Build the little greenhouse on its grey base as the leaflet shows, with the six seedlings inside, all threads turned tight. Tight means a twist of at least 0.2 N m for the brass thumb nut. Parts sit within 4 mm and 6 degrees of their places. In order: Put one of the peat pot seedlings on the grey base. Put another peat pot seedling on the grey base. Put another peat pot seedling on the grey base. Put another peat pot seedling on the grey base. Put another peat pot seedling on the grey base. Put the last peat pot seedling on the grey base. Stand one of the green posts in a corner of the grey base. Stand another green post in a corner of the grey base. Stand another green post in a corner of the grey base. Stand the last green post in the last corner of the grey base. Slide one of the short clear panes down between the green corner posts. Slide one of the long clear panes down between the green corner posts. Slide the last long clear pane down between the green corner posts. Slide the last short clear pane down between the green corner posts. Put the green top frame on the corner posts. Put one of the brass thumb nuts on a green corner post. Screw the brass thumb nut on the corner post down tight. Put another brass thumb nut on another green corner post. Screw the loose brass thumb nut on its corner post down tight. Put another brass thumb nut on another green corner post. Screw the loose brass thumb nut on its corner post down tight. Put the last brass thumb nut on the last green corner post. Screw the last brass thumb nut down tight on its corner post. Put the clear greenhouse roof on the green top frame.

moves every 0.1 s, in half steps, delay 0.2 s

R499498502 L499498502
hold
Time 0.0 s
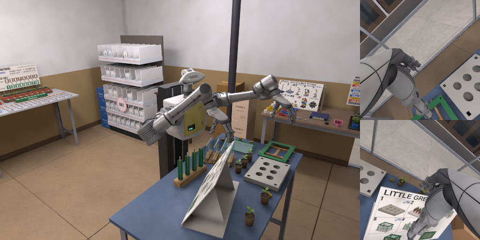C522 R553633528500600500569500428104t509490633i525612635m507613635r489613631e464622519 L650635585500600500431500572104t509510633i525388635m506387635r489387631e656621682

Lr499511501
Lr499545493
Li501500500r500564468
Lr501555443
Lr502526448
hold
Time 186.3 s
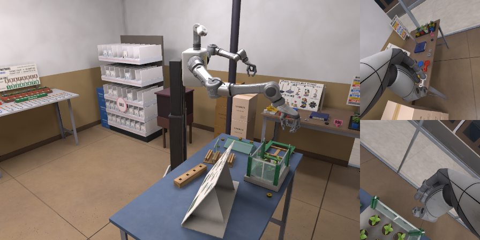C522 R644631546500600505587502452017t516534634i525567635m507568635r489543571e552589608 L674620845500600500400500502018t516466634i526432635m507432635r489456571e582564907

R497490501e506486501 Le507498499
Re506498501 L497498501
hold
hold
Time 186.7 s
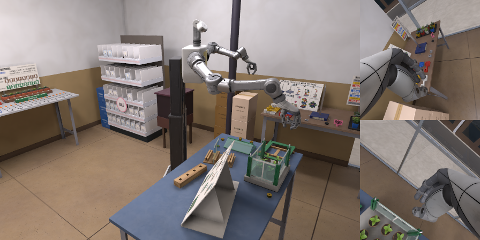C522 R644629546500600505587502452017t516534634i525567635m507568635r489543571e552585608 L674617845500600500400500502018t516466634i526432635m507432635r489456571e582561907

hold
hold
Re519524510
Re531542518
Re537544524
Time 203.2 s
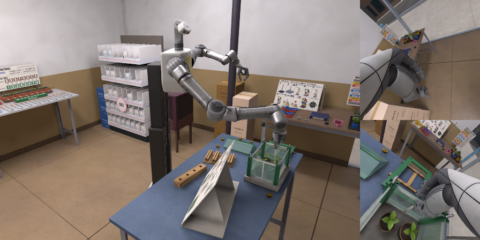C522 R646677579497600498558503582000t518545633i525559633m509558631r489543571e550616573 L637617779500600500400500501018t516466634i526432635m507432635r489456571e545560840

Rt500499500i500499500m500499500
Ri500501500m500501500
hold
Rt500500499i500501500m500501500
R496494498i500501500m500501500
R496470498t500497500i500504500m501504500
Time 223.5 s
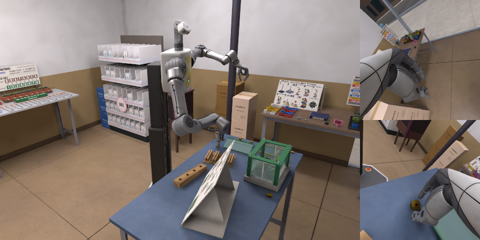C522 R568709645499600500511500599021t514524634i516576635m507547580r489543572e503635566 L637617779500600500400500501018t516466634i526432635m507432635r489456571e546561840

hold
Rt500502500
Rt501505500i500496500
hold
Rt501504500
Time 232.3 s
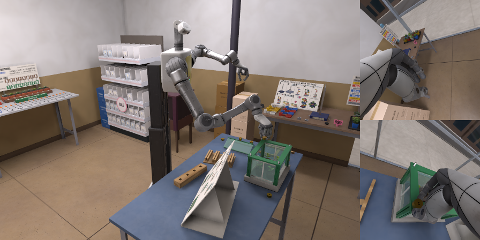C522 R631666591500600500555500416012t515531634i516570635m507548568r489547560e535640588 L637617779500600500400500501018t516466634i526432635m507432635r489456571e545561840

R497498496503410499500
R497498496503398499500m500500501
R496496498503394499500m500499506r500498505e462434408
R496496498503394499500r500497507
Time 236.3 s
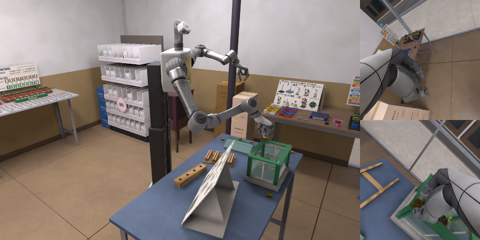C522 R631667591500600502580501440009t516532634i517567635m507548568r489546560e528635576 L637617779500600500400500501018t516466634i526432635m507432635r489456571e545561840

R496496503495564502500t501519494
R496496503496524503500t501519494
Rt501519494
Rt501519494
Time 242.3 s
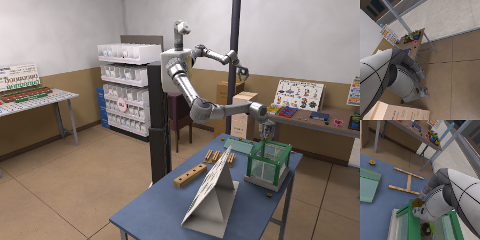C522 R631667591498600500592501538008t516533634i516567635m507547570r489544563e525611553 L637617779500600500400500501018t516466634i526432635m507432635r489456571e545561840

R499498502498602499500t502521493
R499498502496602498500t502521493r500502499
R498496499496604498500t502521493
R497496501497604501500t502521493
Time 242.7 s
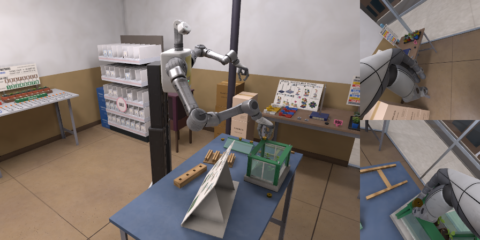C522 R631667591500600501590501456009t516533634i516567635m507548568r489546560e525629567 L637617779500600500400500501018t516466634i526432635m507432635r489456571e545561840

R499496502497604501500t502521493
R499496502497596501500t502521493e573520590
R498496504497562501500t502521493
Rt502521493
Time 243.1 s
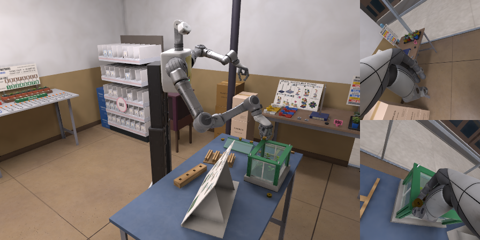C522 R631667591501600502539501408009t516533634i516567635m507548568r489547560e537638586 L638617779500600500400500501018t516466634i526432635m507432635r489456571e545561840

R496496498t502521493
Rt502521493
Rt502521493
Rt502521493
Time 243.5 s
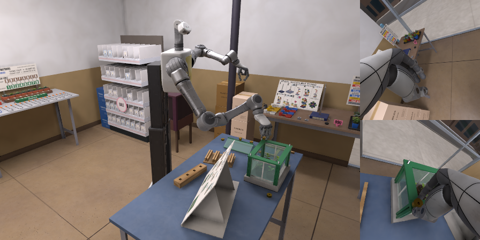C522 R631667591500600500535500406009t516533634i516567635m507548568r489547560e539638589 L637617779500600500400500501018t516466634i526432635m507432635r489456571e545561840

Rt501511497i502490497
Rt500499500i500499500
R496496498i500501500
R496492498500498500500
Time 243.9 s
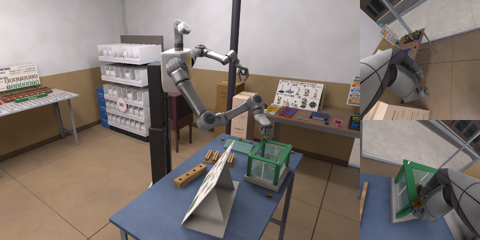C522 R631667591500600500535500406010t516532634i517568635m507548568r489547560e539638589 L637617779500600500400500501018t516466634i526432635m507432635r489456571e545561840

R496492498500482500500t500500499i500501500
R498496499500456500500t500499500
R497498496500430500500t499496500i500504500m500500501
R497498496500412500500t499495500i500505499m500500502r500498505e447468416
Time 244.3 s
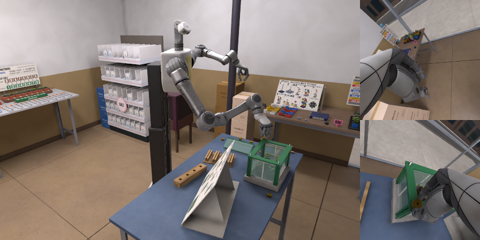C522 R631666591500600500555500417013t515530634i516570636m507548568r489547560e536637585 L637617779500600499400500501018t516466634i526432635m507432635r489456571e545561840

R495498497503400499500t500497500i500504500m500498508r500497507
R496498498503396499500m499499509r500498508
R496498498503396499500m499499508r500499506
R496498498504398500500i500499500m499500505r500500504
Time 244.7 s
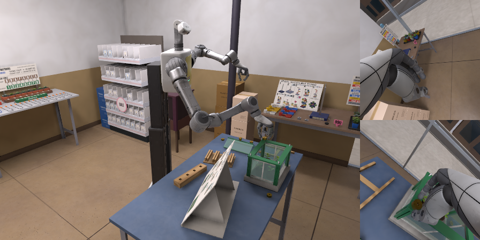C522 R631666591499600499594500467018t515527634i516575636m507547574r489544567e526628567 L637617779500600500400500501018t516466634i526432635m507432635r489456571e545561840

R496498498504402500500
R497496496505406498500m500500502
R499496497505410498500
R499496497503412499500
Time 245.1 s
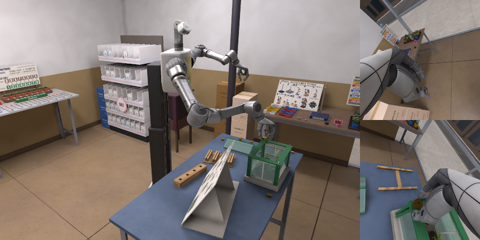C522 R631667591499600499588501547018t515527634i517575636m506546579r489544571e525611554 L637617779500600500400500501018t516466634i526432635m507432635r489456571e545561840

R499496497502410501500
R498494499504404502500
R499494502504398502500
R498494504504396502500
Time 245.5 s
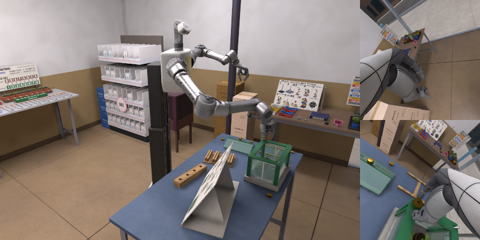C522 R631667590500600498547501589018t515527634i517575636m507546580r489544571e537601554 L637617779500600500400500501018t516466634i526432635m507432635r489456571e545561840

R498494504501398503500
R498496504499400502500
R496496503501424503500
R497494501501464503500
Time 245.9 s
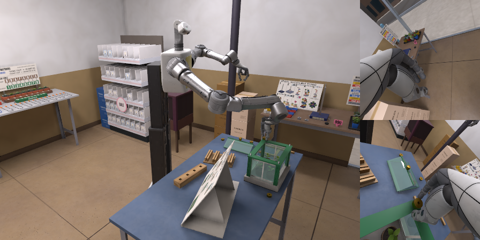C522 R631666591501600500466500594018t515527634i517575636m507546580r489544571e556598566 L638617779500600500400500501018t516466634i526432635m507432635r489456571e545561840

R496496500
hold
hold
hold
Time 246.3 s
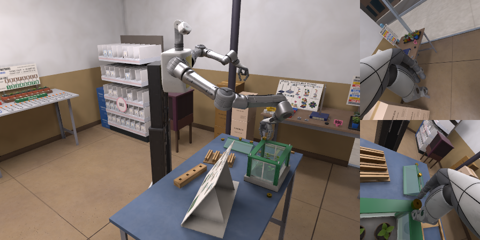C522 R631666591500600501458500591018t515527634i517575636m507546580r489544571e561597570 L637617779500600500400500501018t516466634i526432635m507432635r489456571e545560840

hold
R497502501
hold
hold
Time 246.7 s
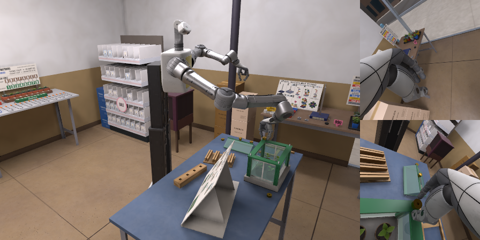C522 R631666591500600500458500591018t515527634i517575636m507546580r489544571e561598571 L637617779500600500400500501018t516466634i526432635m507432635r489456571e545561840

hold
R496500498500498500500t501503500i500496500
R496502498500496500500t501505500i500494500
R497502501
Rt501504500i500494500
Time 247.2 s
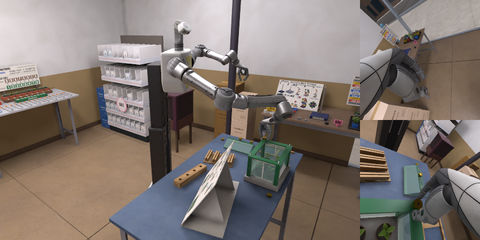C522 R631667591500600500457500590015t515528634i517573636m507546580r489544571e561598571 L637617779500600500400500501018t516466634i526432635m507432635r489456571e545560840

R497498501500504500500t500503500i500494500
R496498498500510500500i500495499
R496500498500532500500t501510497i502489496m500500498r500500498
R496500498498556499500t502518494i503483493m500500496r500500497
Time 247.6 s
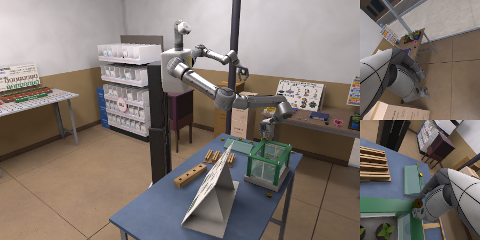C522 R631667591500600500458500591010t515531634i516568636m507547580r489544571e561598571 L637617779500600500400500501018t516466634i526432635m507432635r489456571e545560840

R496500495498580499500t502521493i503482493r500500497e429514445
R496498495501594498500t502521493i503481493m500500497r500500497
R495498497502600496500t502520494m500500497r500500497
R496498498502600496500t502520494m500500497r500500497
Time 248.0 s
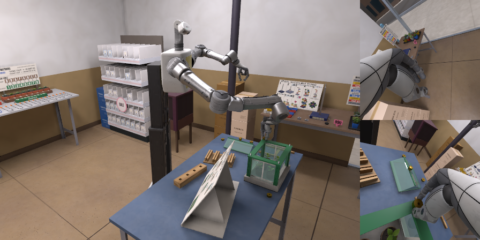C522 R631667591499600498504502600008t516532634i517567635m507547576r489544568e546601560 L637617779500600500400500501018t516466634i526432635m507432635r489456571e545560840

R496498498501598498500t502520494m500500497r500500497
R497498501501594498500t502520494m500500497r500501497
R497498501502590496500t502519494m500500497r500501497
R496498503500586496500t502520494m500500497
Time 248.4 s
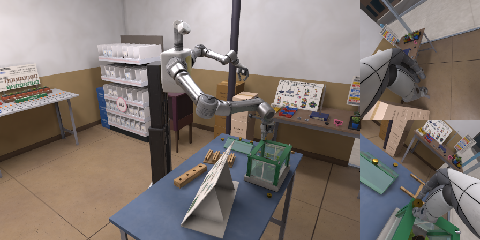C522 R631667590498600499570502571008t516532634i518567635m507547573r489544564e530604552 L637617779500600500400500501018t516466634i526432635m507432635r489456571e545561840

R496498503499590497500t502520494m500501497r500501498
R497498501499596497500t502520494
R497498501497600496500t502520494r500501499
R499498502496600498500t502520494m500501499r499501499
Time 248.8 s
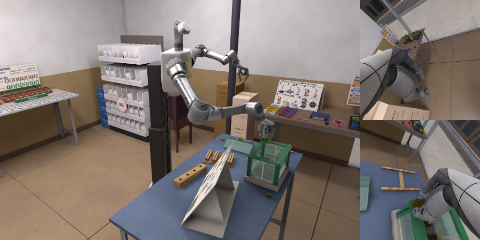C522 R631667591499600501600501503009t516532634i518567635m507548569r489545561e523617557 L637617779500600500400500501018t516466634i526432635m507432635r489456571e545561840

R499498502498602499500t503520494
R499498502498602499500t503520494
R499498502497602501500t503520494
R497498501496594503500
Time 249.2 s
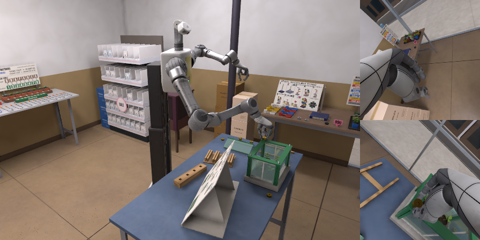C522 R631667591501600502575501434009t516532634i518567635m507549568r488546560e530632573 L637617779500600500400500501018t516466634i526432635m507432635r489456571e545561840

R496496503496560503500
hold
hold
hold
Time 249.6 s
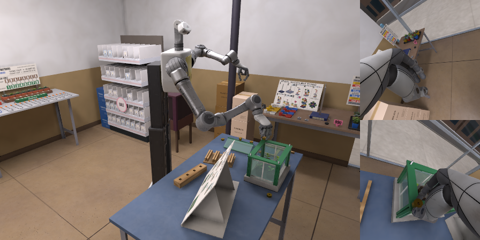C522 R631667591500600501539501408009t516532634i518567635m507549568r488546560e538637586 L638617779500600500400500501018t516466634i526432635m507432635r489456571e545561840

hold
hold
R499496497e507494495
R499496497e505494494
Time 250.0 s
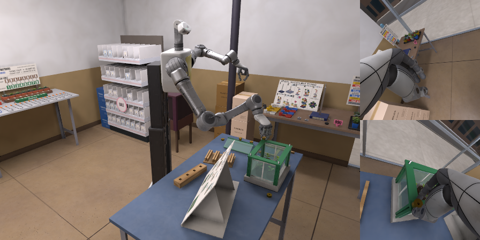C522 R631667591500600500539500408009t516532634i518567635m507549568r488546560e539637586 L637617779500600500400500501018t516466634i526432635m507432635r489456571e545561840

hold
hold
hold
Rt503515496i501486496
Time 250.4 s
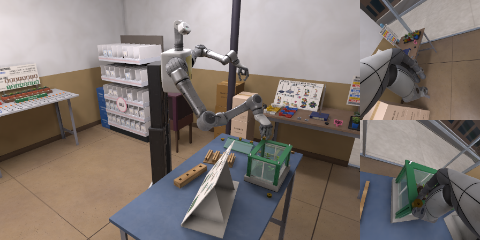C522 R631667591500600500539500408009t516532634i518567635m507549568r488546560e539636585 L637617779500600500400500501018t516466634i526432635m507432635r489456571e545561840

Rt501505499i500495499
R496494498500498500500t500499500i501500500
R496492500500492500500i501500500
R496494498500470500500t500499500i500501500
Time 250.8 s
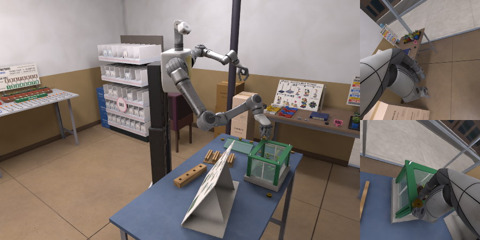C522 R631667591500600500540500408011t515531634i518568636m507549568r488546560e539636585 L637617779500600500400500501018t516466634i526432635m507432635r489456571e545561840

R496496498500444500500
R496498498501420498500t500497499i500502499e449470426
R496498498503404499500t499496499i500504499
R495500497503398499500
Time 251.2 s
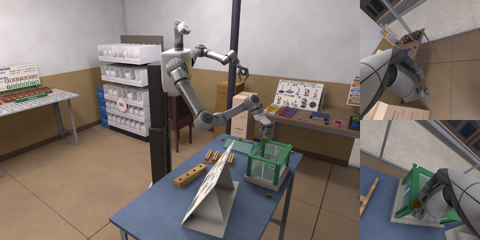C522 R631666591499600499577500436014t515529634i518570635m507549568r488546560e532633575 L637617779500600499400500501018t516466634i526432635m507432635r489456571e545561840

R496498498503396499500t500498500m500500501r500499501
R496498498503396499500i499501500m500499506r500498505
R498496499505398498500t500501501r501499506
R499496497505404498500m500500506r501500507
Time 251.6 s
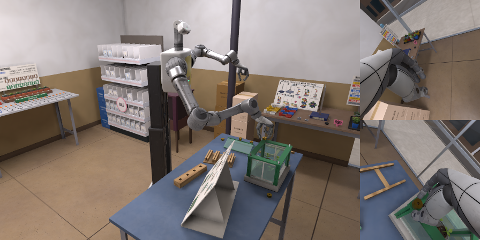C522 R631666591499600498600501499018t515526634i517573635m507548569r488545561e524619559 L637617779500600500400500501018t516466634i526432635m507432635r489456571e545561840

R498496495503410499500m500499506r501499506
R497496496503414499500i499501500m500499506r500499505
R497496496504412502500r500499503
R498496499504406502500
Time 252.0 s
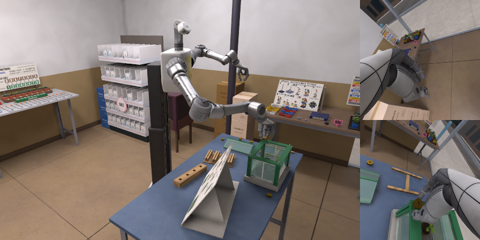C522 R631667591500600498578501563017t515527634i517574635m507547577r490544570e529602551 L637617779500600500400500501018t516466634i526432635m507432635r489456571e545561840

R501494503504400502500m500501501
R501494503502396501500
R499494502502396501500
R496496503501400503500
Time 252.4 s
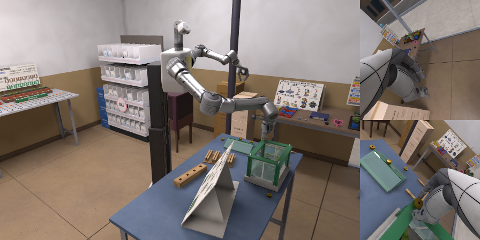C522 R631666590501600499506501600018t515527634i516575635m507547579r489544571e545598558 L637617779500600500400500501018t516466634i526432635m507432635r489456571e545561840

R496496503501408503500
R497496501499442502500
R497496501
hold
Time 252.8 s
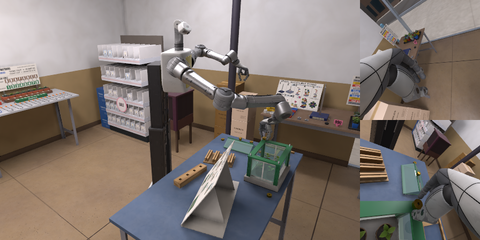C522 R631666591501600500454500589018t515527634i516575635m507547580r489544571e561596570 L638617779500600500400500501018t516466634i526432635m507432635r489456571e545560840

R496498498499500502500
hold
hold
hold
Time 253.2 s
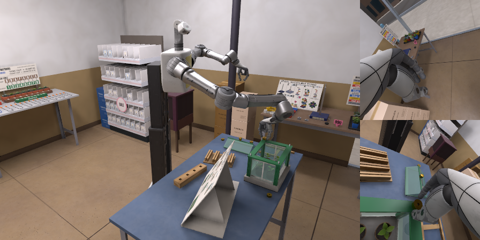C522 R631666591500600500454500589018t515527634i516575635m507547580r489544571e562596571 L637617779500600500400500501018t516466634i526432635m507432635r489456571e545560840

hold
R496498500
hold
R496500500
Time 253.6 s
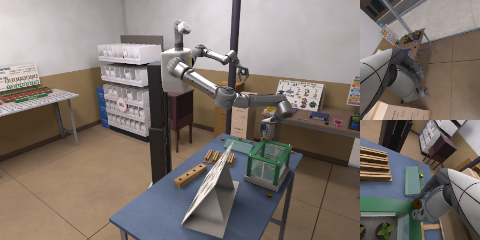C522 R631666591500600500454500589018t515527634i516575635m507547580r489544571e562596571 L637617779500600500400500501018t516466634i526432635m507432635r489456571e545560840

hold
hold
R496498498
R496500498500498500500t501504500i500498501
R498502499t501506500i500496501
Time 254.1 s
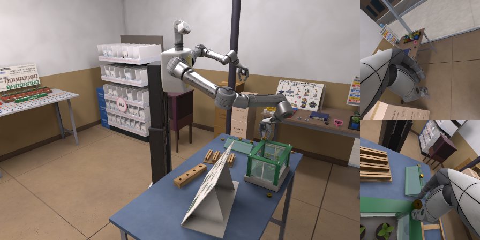C522 R631666591500600500454500589018t515527634i516575635m507547580r489544571e562596571 L637617779500600500400500501018t516466634i526432635m507432635r489456571e545560840

R500502500500498500500i500495500
Rt501505500i501493500
R497500501t500499500i501493500
R496500500500504500500t500501499i500498499
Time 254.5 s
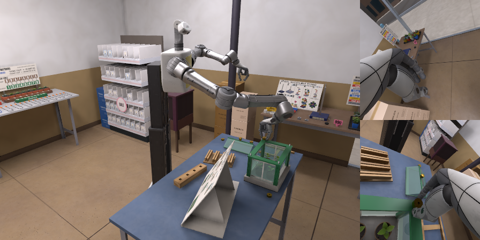C522 R631667591500600500453500588010t516532635i516571636m507547580r489544571e563596572 L637617779500600500400500501018t516466634i526432635m507432635r489456571e545560840

R496500498500522500500t501509497i501492497m500500499r500500499
R496500498501546498500t502519495i502487495m500500496r500500497
R496498498501568498500t502522493i503482494e443510450
R495498497501586498500t502521493r500500497
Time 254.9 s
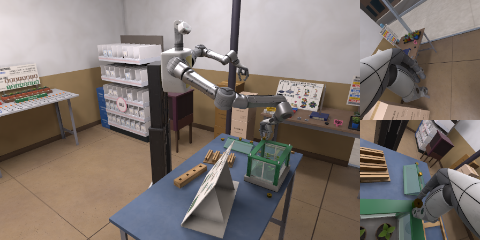C522 R631667591500600500469500595009t516533634i517568635m507548579r489544570e558598568 L638617779500600499400500501018t516466634i526432635m507432635r489456571e545560840

R496498498501598498500t502520494m500500497r500500497
R496498498501602498500t502520494i502482494m500500497r500500497
R496498498501600498500t502520494m500500497r500500497e419500451
R496498500501598498500t502520494m500500497r500501497
